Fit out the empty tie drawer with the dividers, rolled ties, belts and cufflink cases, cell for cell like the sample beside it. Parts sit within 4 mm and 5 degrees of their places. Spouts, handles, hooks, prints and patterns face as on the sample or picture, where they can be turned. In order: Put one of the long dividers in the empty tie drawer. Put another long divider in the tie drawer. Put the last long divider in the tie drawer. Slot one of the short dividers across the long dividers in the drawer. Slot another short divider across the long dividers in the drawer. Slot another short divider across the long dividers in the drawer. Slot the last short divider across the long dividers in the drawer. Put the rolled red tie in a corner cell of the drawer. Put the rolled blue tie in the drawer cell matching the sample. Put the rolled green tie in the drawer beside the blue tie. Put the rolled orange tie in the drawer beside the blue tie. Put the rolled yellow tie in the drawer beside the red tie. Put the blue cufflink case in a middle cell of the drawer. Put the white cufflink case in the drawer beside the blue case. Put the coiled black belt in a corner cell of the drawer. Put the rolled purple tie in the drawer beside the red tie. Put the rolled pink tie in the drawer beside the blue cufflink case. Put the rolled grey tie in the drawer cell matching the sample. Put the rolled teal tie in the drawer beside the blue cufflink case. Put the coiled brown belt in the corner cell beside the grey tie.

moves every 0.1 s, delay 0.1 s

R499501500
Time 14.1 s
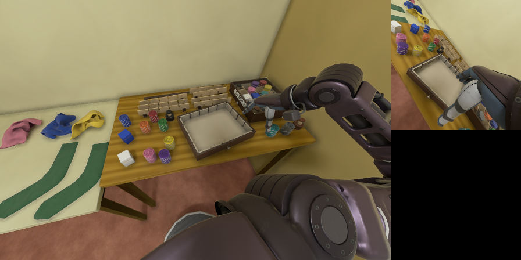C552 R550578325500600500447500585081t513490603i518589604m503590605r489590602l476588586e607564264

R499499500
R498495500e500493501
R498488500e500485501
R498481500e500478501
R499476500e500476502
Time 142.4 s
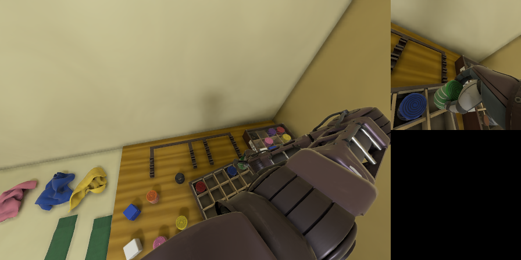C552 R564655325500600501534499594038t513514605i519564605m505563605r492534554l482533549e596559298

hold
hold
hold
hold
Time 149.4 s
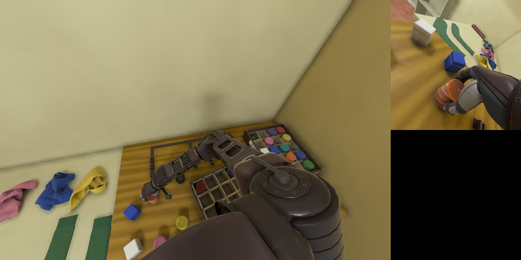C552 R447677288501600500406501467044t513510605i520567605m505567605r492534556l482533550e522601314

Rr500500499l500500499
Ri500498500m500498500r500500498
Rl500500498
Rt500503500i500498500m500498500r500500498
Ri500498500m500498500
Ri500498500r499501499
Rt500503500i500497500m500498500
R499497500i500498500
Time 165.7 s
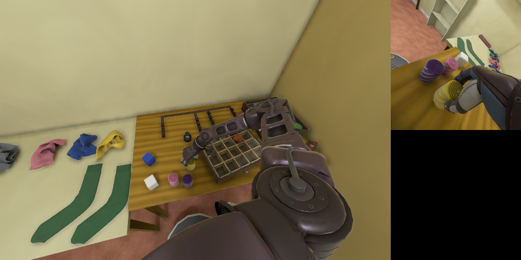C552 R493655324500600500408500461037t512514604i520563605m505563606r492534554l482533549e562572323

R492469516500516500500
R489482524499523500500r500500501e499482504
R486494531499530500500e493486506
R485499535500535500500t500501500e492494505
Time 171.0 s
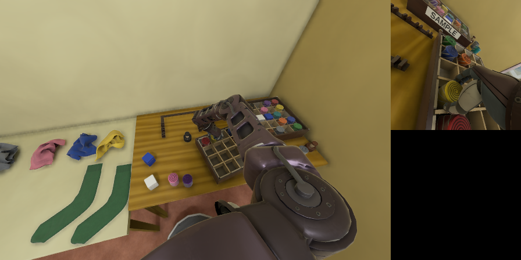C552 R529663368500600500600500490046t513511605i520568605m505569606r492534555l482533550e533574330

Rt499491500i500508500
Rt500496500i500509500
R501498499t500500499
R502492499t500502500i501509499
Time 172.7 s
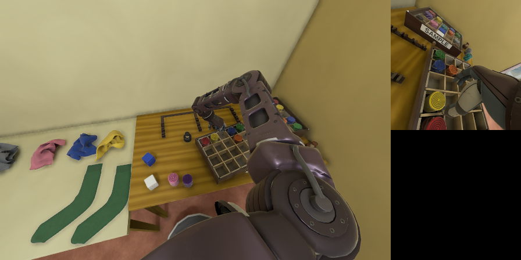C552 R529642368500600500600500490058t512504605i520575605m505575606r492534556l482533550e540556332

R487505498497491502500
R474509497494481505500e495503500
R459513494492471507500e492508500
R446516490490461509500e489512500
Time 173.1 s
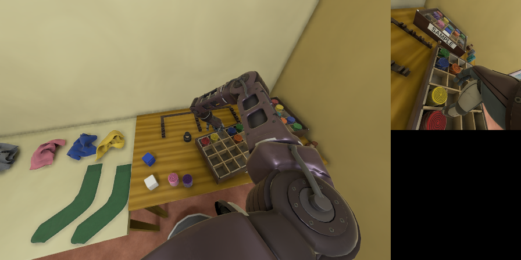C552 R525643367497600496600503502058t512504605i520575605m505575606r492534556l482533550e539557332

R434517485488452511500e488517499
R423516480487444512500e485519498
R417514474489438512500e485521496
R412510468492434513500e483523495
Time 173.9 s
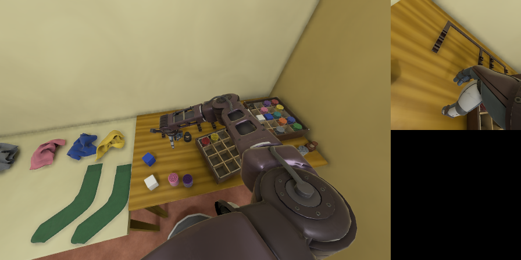C552 R467651349504594467502533594058t512504605i520575605m505575606r492534556l482533550e526574329

R436481471513450512500e489522490
R447480476514458511500e492520490
R459481482514467510500e494517491
R469483487512475508500e496513493
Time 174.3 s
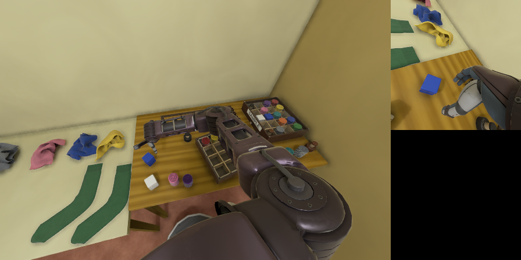C552 R442644338507599486437515576058t512504605i520575605m505575606r492534556l482533550e521583325

R480488491509484506500e498508496
R490494495505492503500e499504498
hold
hold
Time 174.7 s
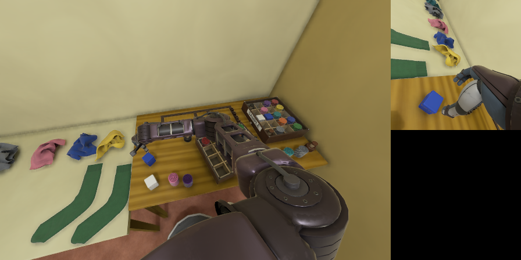C552 R433639335500600500419500559058t512504605i520575605m505575606r492534556l482533550e519587323

hold
R499506499t500498500i500502501m500502500
R499511499
R499520498i500501500
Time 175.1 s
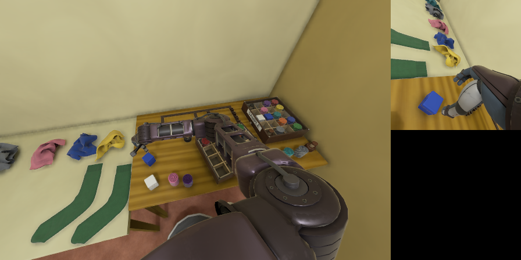C552 R433640335500600500419500558060t512503605i520576606m505576606r492534556l482533550e519588323

R499525498
R499529499
R499529499
R499524499
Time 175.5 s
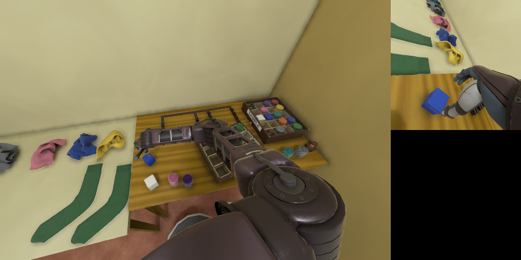C552 R433650335500600500419500558061t512503605i520576605m505576606r492534556l482533550e518592320

R499517499
R500509499
R500504498
hold
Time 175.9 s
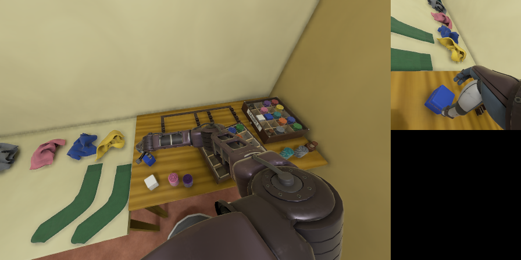C552 R433656335500600500419500558061t512503605i520576605m505577606r492534556l482533550e517595318

hold
hold
R500506499
R500513499
R500520499
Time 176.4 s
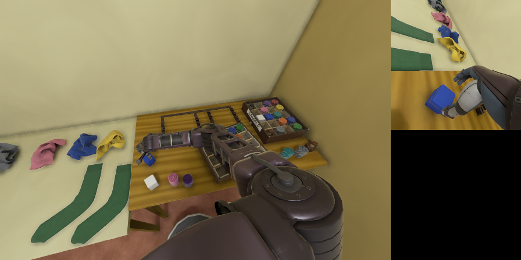C552 R433657335500600500419500558061t512503605i520576605m505577606r492534556l482533550e517595317

R500523499t500505500i500495500m500494500
R500520499t500510500m500490500e497503497
R500514499500500501500t500504500i500495500m500495500
R500507500t500503500i500495500m500495500
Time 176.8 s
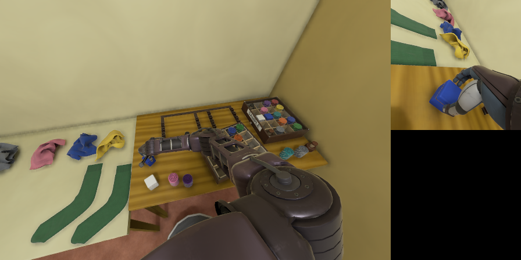C552 R433664335500600500419500558049t512509605i520572605m505569606r492534556l482533550e515598315

Rt500499500i500499500m500499500
Rt500507499i500497500m500495499r500500499
Rt501515498i499495500m500493498r500500497l501500498
Rt501518497i499492499m500491497
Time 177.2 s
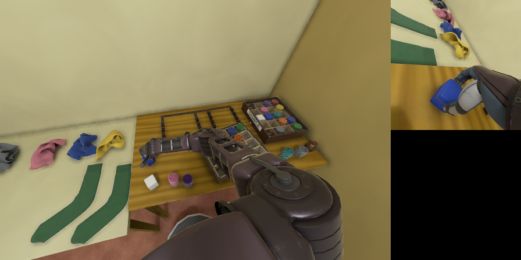C552 R433665335499600500419500558046t513510604i520569605m505568605r492534555l482533550e515598315

Rm500491498
Rt501518497i500490499m500488498r500500498l501500498
R499497499t500517497i500491499m500489498r500500498
R499491499t500516498i499492499m500490498r500500498l500500498
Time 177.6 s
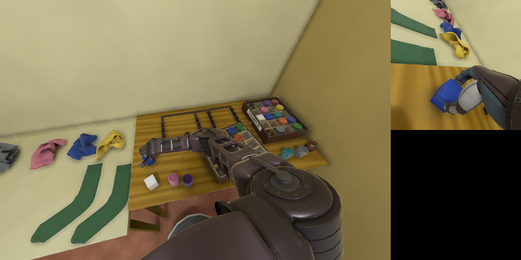C552 R433665335499600500419500558044t513511604i520568605m505567605r492534552l483533547e515598315

R499480499t500514498i499494499m500492498r500500498l500500498
R500468499t501513499r500500498
R503459501500499500500t501512499i500495500m500493499r500500498l500501498
R508457504500498499500t500511499i500496500r500501498
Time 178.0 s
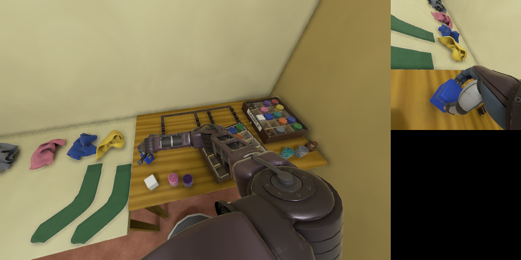C552 R433656335499600500419499558044t513510605i520567605m505567605r492534550l482533545e517596317

R518464509500495499500
R529477514500493500500l500501499e533478516
R541490520500490500500t500511499r500501499e542478514
R551497524500487500500
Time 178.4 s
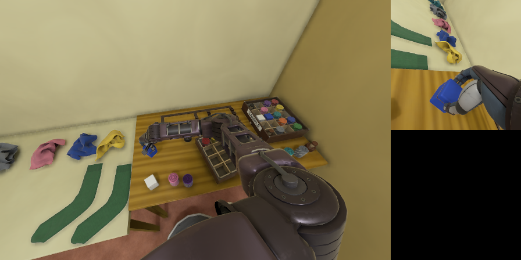C552 R442644340500600500415500553044t513510605i520568605m506567606r492535548l482535543e526588323

R558501525500485500500
R562501523500485500500
R564502519500485500500
R564501517500484500500
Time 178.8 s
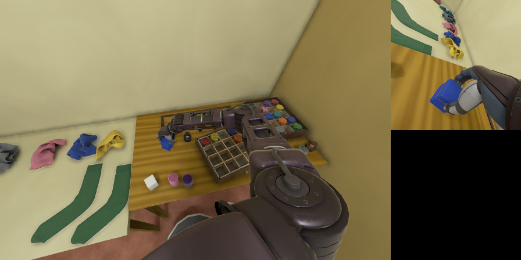C552 R464644349500600500406500535045t513510605i520568605m506567606r492535547l482535543e545580326

R565502513500484500500
R565502510500484500500
R567502506500483499500
R567501503500483499500
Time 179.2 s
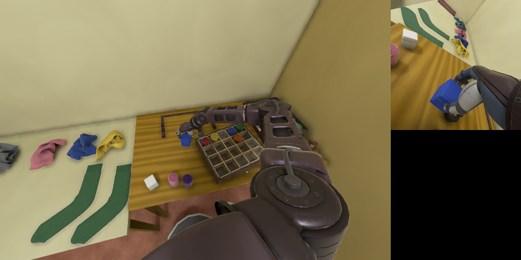C552 R490644354499600500401500514044t513510605i520568605m506567606r492535547l482535543e562574323

R566501498500483500500
R566502496500483500500
R566502493500483500500
R566502490500484500500
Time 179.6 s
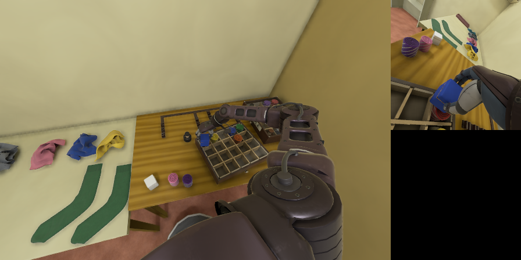C552 R516644354500600500400500492044t512510605i520568605m506567606r492535547l482535543e576572316

R566502487500484500500t501510499r499501499
R564502485500484499500
R558502485500485499500
R550501485500488499500
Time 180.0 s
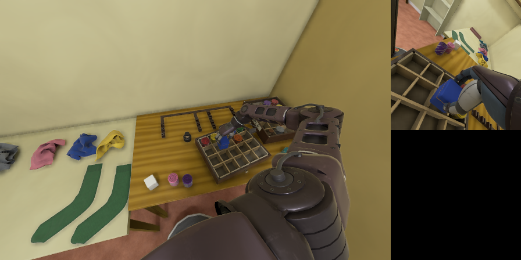C552 R541645350500600500404500471045t513510605i520568605m506567606r491536547l482535543e585568309

R539501487500491500500
R527501490500493500500
R515501494
R506501497500498499500
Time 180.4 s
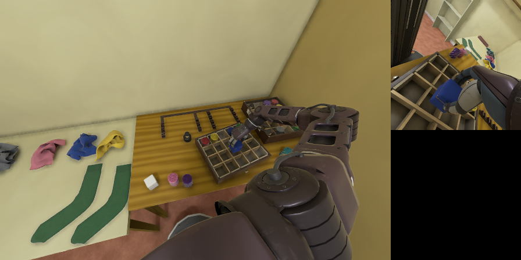C552 R556645345499600500408499460045t513510605i520568605m506567606r491536547l482535543e589564306

hold
hold
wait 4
R498501500
hold
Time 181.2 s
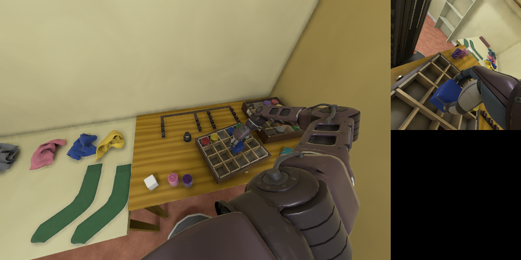C552 R557645345500600500409500459045t513510605i520568605m506567606r491536547l482535543e589564306

R499501500
hold
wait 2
R500507500500498501500
R500514500500496501500
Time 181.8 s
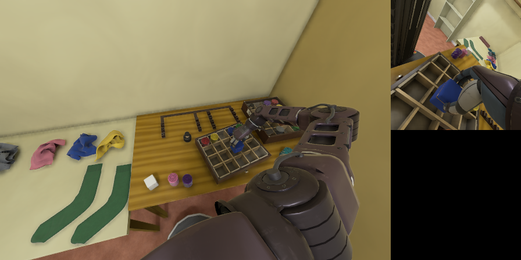C552 R557645345500600500409500459045t513510605i520568605m506567606r491536547l482535543e589564306

R500524500e490512507
R500530499
R499531499
R499529498
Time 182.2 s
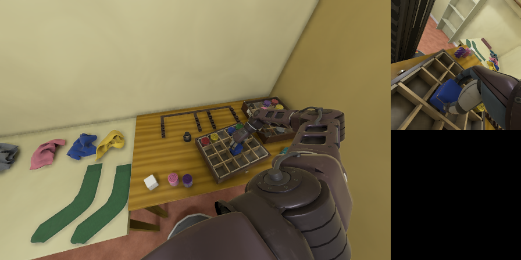C552 R557653346499600500410499456045t513510605i520568605m506567606r491536547l482535543e585569308

R499521499
R499515499t499508499i500497500m499495499
R499508500t500503500i500499500m500498500
R500504500t500499500i500501500m500501500
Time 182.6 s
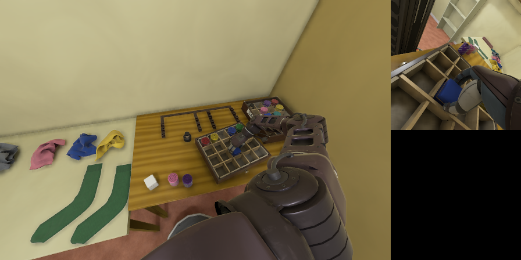C552 R557662345499600500410499456045t513510605i520568605m505567606r491536547l482535543e581576309

Rt500497500i500503500m500503500
Rt500495500i500505500m500505500
hold
Rt500495500m500504500
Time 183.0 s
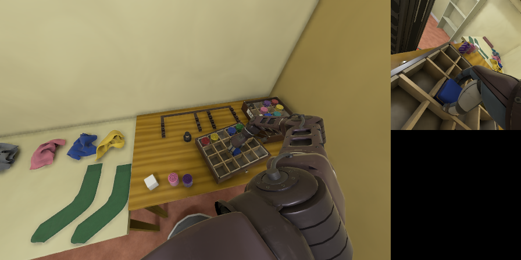C552 R557662346499600500410499456049t513509604i520571605m505569606r491536547l482535543e581576310

R499502499t500498500m500504500
R499498499m500504500
R498492499m501505501
R497484499m501505501
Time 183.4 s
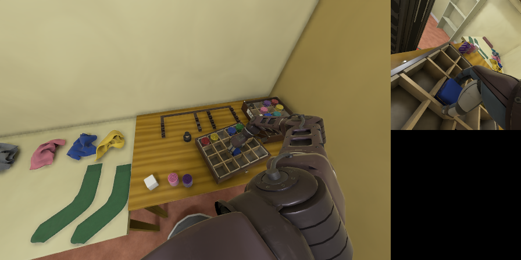C552 R557662345499600500410499456055t513504604i520573605m505571605r491536547l482535543e581576310

R495478498500500499500t500501500m500501500r500500501l501498502
R488480495500499499500t500498500i500503500m499502499r500498505l500498505
R477487491r500499504l500499503
R464495486500498500500m500501500r500499506l500500502
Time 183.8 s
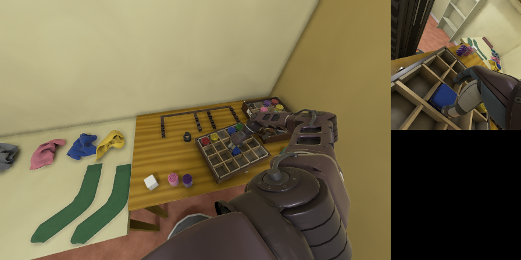C552 R555655345500600500410500456058t513504604i520574605m505575606r491535549l482533545e585570308

R453499483500498500500l501500501
R444501480500497500500r500499503
R440502477500497500500l500500501e490502509
R438502476499497501500r500500501l500500501
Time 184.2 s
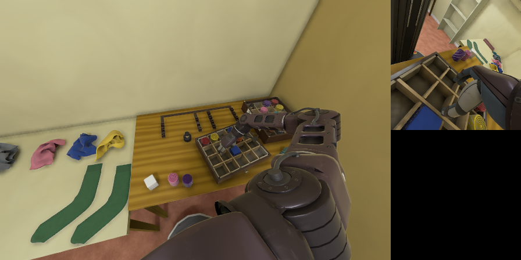C552 R539654339500600500412500453061t513502605i520576605m505576605r491534554l482533547e584570309

R438501476499497501500l500500501
R437501476500497501500l501500501
R437501476500497500500l501500501
R436501476500497500500l500500502
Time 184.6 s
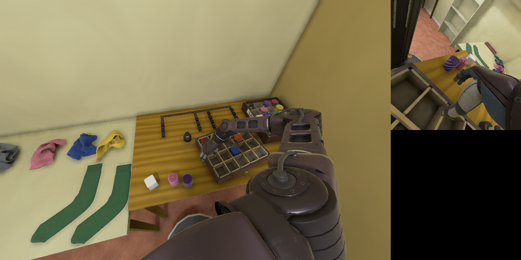C552 R515654329500600500414500449061t513502605i520576605m505576605r491534555l482533548e577574314

R437502477500497500500
R437502476500497501500l500500501e461513516
R438501476500497501500
R439501476500497501500
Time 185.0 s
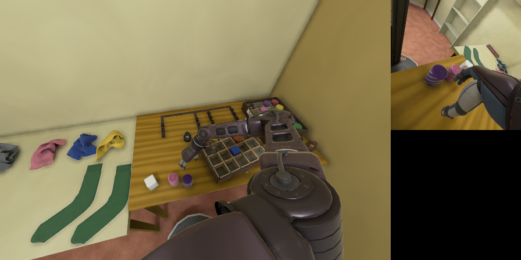C552 R490655320500600500416500446061t513502605i520576605m505576605r491534555l482533550e563581320

R438502475500497500500
R439502476500497500500
R439501476500497500500e446509504
R444501479e449506501
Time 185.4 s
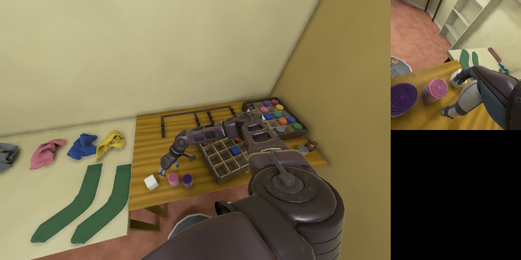C552 R466655311500600499418500442061t513502605i520576605m505576605r491534555l482533550e544587323

R452501481501498500500e456504499
R462501485e465503497
R473500489500499501500
R485501494500499501500
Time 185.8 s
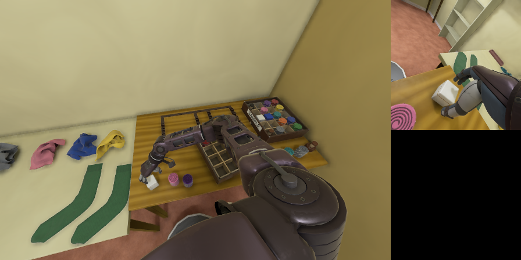C552 R448655304501600500420500440061t513502605i520576605m505576605r491534555l482533550e526589323

R494501497
R498501498
hold
hold
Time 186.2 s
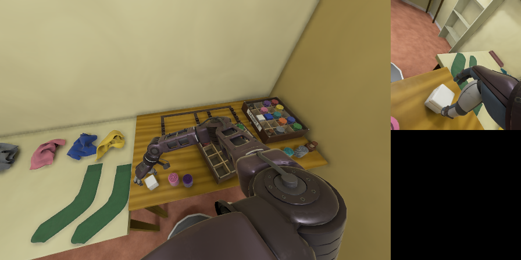C552 R443656303500600500421500439061t513502605i520576605m505576605r491534555l482533550e522590322

hold
R500507499
R500513500
R500519500
R499521500t500505500i500495500m500494500
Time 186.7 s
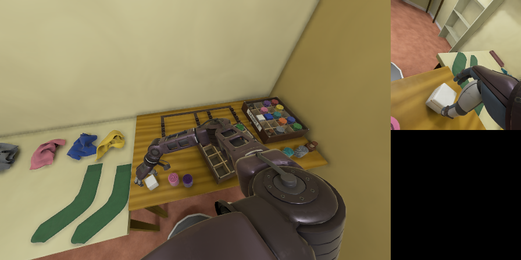C552 R443659303500600500421500439061t513502605i520576605m505576605r491534555l482533550e522592321

R500520499500501499500m500490500
R500515499t500505500i500495500m500495500
R500508499t499505500i500495500m500496500
Ri500495500
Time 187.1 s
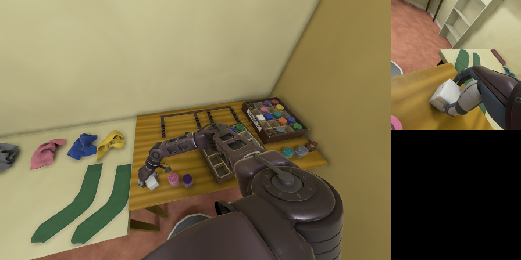C552 R444665303500600499420500440050t513507605i520571605m505569606r491534555l482533550e520595318

Rt499500500i499500500m500499500
Rt501506500i499498500m500496499l501500499
Rt501514498i499494499m500493498r500500497l501500498
Rt502519497i500491499m500491498
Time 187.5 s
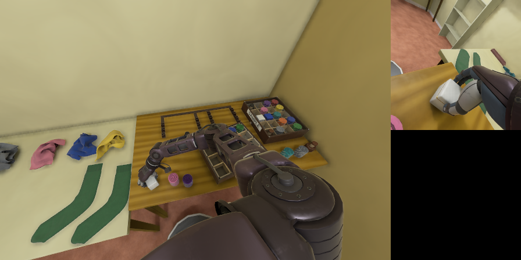C552 R444665303500600500420500440046t513510605i519568605m505568605r491534555l482533550e520595318

Rl501500498
R499497499t501518497i499490499m499489498r500500498l501500498
R499490499t500516498i499491499m499490498r500500498
R500479499t500515498i499492499m500491498r500500498l500500498
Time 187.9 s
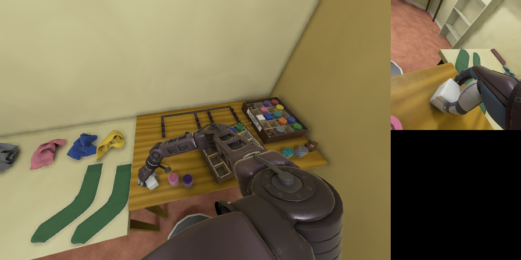C552 R444664303500600500420500440044t513511604i520567605m505567605r492534552l483533547e520595318

R500467499t500514498m500492498r500500498l500500498
R505460500t500512499i500494500m500493499r500500498e512475517
R513460503t500511499r500501498l500501498e520473517
R527470506500501500500i500495500m500494499r500501498e532477514
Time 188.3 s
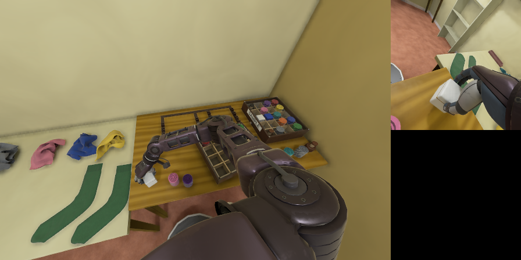C552 R445651303500600500420500440044t513510604i520567605m505567605r492534550l482533545e523589322

R542482509500502500500t501511499e545483509
R555493511500503500500t501510499r500501499l500501499e556485504
R562499513500503500500r500501499
R565501514499504500500m500495499
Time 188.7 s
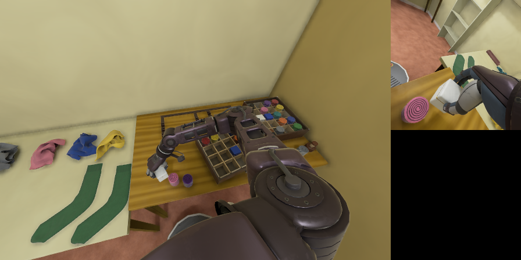C552 R462644307500600500418500442044t513510604i520567606m506567605r492535548l482534543e539582326

R567502515499504500500t500510499r500501499
R567502515500504499500
R568503515500503499500
R567503514500503499500
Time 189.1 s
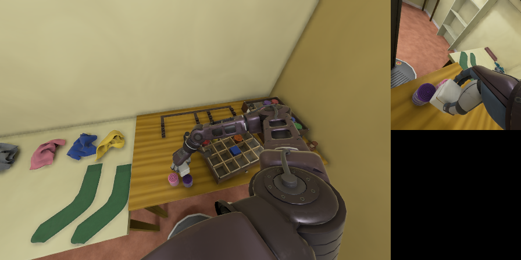C552 R488645313500600500415500447045t513510604i520567606m506567605r492536547l482535543e563577322

R566502515500503500500
R566502515500504499500
R567502516500504499500
R567503515500503499500
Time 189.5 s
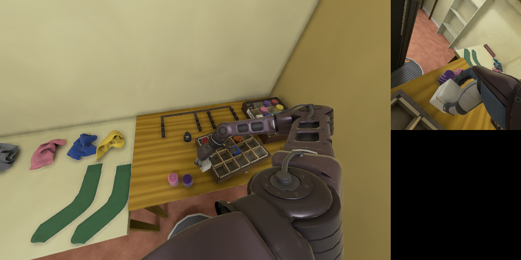C552 R514645319500600500413500451045t513510604i520567606m506567605r492536547l482535543e582568312

R567502515500503500500
R567502515500503500500
R566502515500503500500
R561502514500503499500
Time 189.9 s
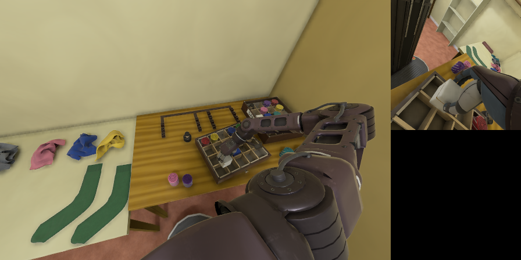C552 R541646325499600499411499455045t513510604i520567606m506567605r492536547l482535543e592560303

R553502512500503499500
R540502509
R528501506501501499500
R517501504501501499500
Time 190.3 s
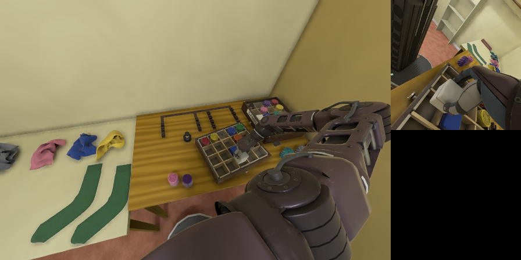C552 R560646330499600499409499458045t513510604i520567606m506567605r492536547l482535543e594556300

hold
hold
hold
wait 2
R499507500499499500500
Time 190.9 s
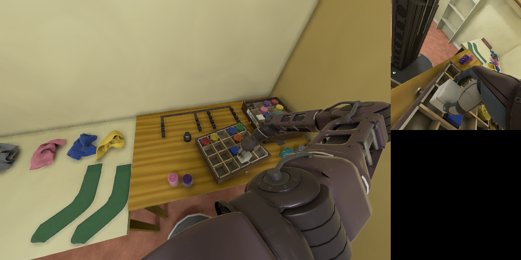C552 R563646331500600500409500459045t513510604i520567606m506567605r492536547l482535543e595556300

R498514500498499500500
R498523500498499500500
R499529500
R499530499
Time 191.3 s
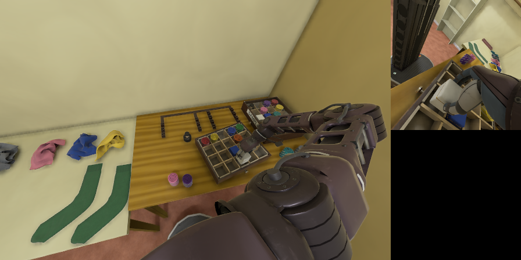C552 R563651331500600498409499458045t513510604i520567606m506567605r492536547l482535543e593560302

R499527499e490515509
R499521499
R499514500t501508499i500497499m500496499
R499508499t500503500i500499500m500499500
